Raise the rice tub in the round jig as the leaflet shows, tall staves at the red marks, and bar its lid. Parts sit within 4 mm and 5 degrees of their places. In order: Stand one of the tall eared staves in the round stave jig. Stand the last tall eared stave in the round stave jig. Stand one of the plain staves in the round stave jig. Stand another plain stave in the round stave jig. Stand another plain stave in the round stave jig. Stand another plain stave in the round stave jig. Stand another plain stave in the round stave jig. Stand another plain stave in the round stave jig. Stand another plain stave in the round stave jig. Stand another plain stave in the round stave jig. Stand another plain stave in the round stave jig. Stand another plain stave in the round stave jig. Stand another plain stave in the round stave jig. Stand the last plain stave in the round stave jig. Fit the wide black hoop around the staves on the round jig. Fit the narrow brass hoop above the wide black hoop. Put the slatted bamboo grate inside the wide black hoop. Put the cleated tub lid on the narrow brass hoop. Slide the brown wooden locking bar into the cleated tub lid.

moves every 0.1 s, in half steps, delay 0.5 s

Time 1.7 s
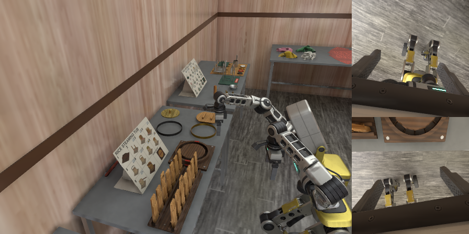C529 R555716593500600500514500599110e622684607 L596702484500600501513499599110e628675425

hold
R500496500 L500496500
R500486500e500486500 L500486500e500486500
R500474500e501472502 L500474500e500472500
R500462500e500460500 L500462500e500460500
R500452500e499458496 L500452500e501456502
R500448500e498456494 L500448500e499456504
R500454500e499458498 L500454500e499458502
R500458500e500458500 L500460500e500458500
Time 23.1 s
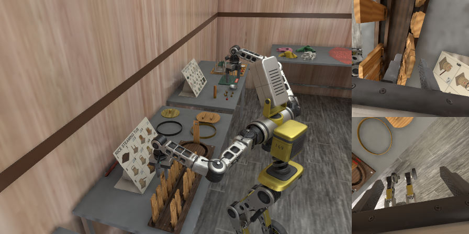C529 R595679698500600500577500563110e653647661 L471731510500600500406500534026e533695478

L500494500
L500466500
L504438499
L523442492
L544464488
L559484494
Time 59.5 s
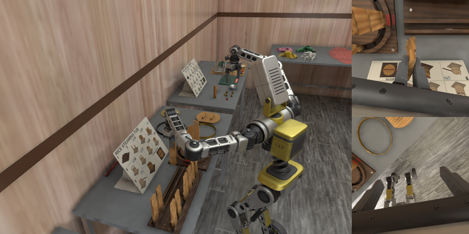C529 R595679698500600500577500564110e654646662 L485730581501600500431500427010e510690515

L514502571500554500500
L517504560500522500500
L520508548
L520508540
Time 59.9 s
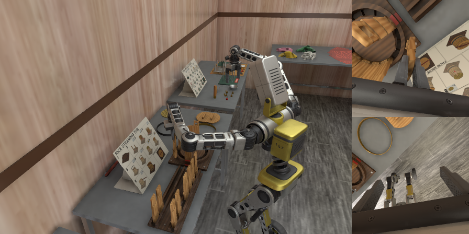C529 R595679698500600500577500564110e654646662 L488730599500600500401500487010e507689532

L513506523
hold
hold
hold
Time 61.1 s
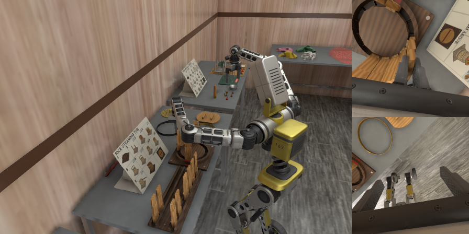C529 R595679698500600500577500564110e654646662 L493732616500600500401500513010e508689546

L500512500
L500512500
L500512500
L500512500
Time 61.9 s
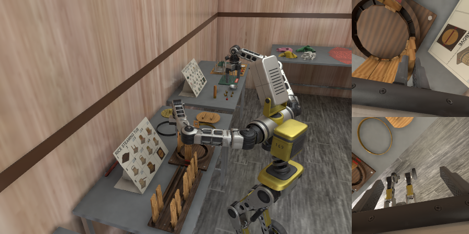C529 R595679698500600500577500564110e654646662 L494736616500600500401500513010e508691546

L498510501
hold
hold
L500500500501500502524
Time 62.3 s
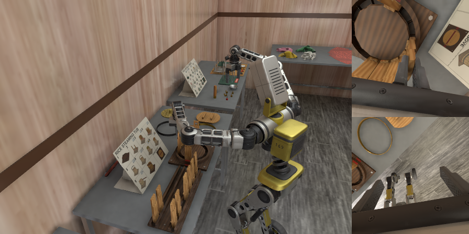C529 R595679698500600500577500564110e654646662 L494739616500600500401500513010e508692546

hold
L500500500
hold
L500496500
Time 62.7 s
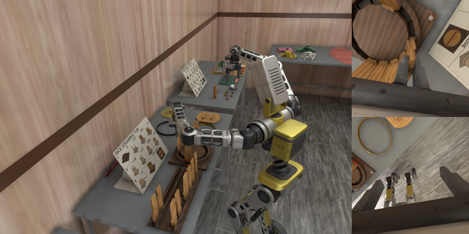C529 R595679698500600500577500564110e654646662 L493740616500600500401500513010e508693546

L500470500
L499444498
L496436485500492500500
L489446470500484500500e500472477
L486466458500474500500
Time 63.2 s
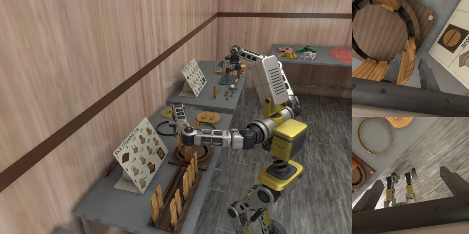C529 R595679698500600500577500564110e654646662 L493740616499600500401499512034e508693546

L483484449499464498500
L476494424499446498500
L469496398500428500500
L467498383500418500500
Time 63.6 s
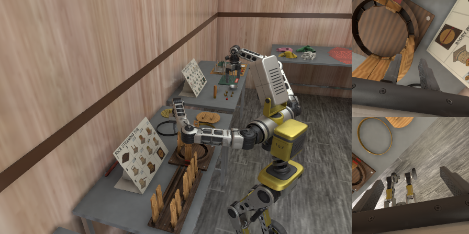C529 R595679698500600500577500563110e654646662 L493729614499600500400499509034e508688544

L470500378500414500500
L471502375498412501500
L475506374498412501500
L475508374500412500500
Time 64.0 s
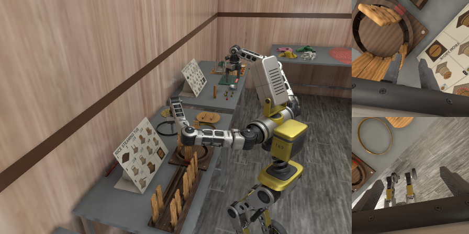C529 R595679698500600500577500564110e653647661 L488726600500600500403500476034e508688529

L476508376500412500500
L476506376499412498500
L476506376499414498500
L475506374498414501500
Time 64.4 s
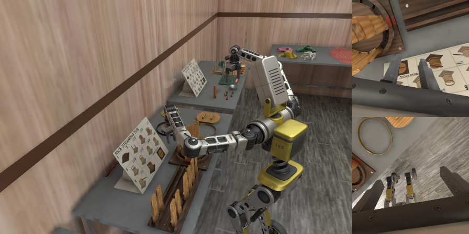C529 R595679698500600500577500564110e653647661 L482726574500600500437500422034e512690508

L475506374498412501500
L475504374500412500500
L475504374500412500500
Re501500502 L476502378498414501500e526510474
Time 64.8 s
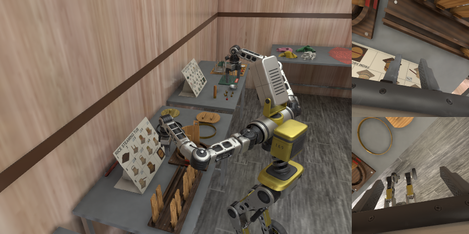C529 R595679698500600500577500564110e653647661 L476728547500600501497501400034e521693491

L476502386498420501500
L481502410500438500500
L487502437498458501500
L493500469498478501500
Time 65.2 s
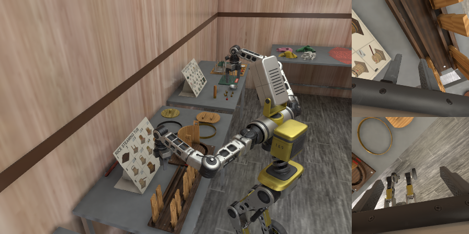C529 R595679698500600500577500564110e653647661 L471729519500600501559500419034e530694481

hold
hold
hold
L500524500
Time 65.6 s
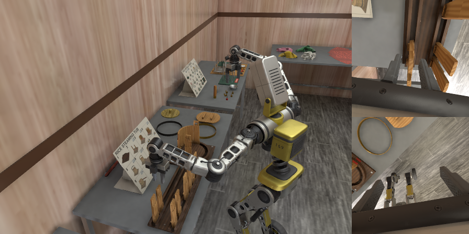C529 R595679698500600500577500564110e654647662 L467729498500600501592500460034e533695479

L500548500
L500556500
L500550500
L500532500
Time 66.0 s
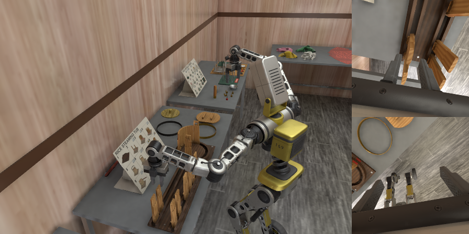C529 R595679698500600500577500564110e654647662 L466729495500600500594500466034e533695479

L500516500502500501466
hold
L500500500500500500500
hold
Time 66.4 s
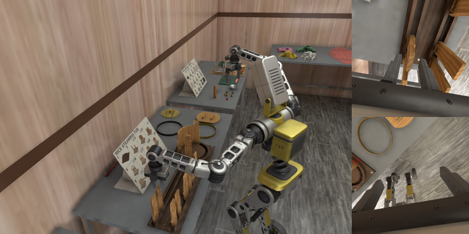C529 R595679698500600500577500564110e654647662 L466738495500600500594500466034e535695477

hold
hold
L501494502
L501464502e493504506
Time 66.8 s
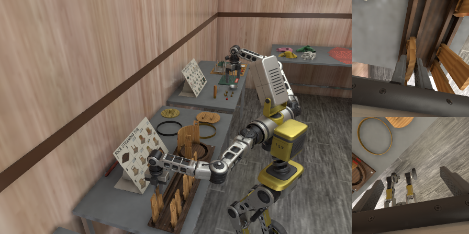C529 R595679698500600500577500564110e654647662 L466742495500600501594500466010e535696477

L500436506500502500500e488502510
L505440526500512500500
L514464550500528500500
L521486583500554500500
L529496610500578500500
